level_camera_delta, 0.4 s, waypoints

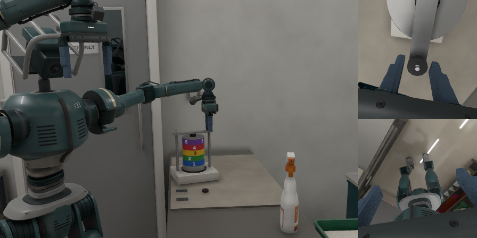R -230 29 866, 0 100 0, -64 0 -77, 110. L 135 343 1616, 0 100 0, -16 0 99, 37. Base. Camera 601, -1 18 98, 100 3 0

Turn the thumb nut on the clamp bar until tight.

R500500500 L500500500500446500500 B500500500
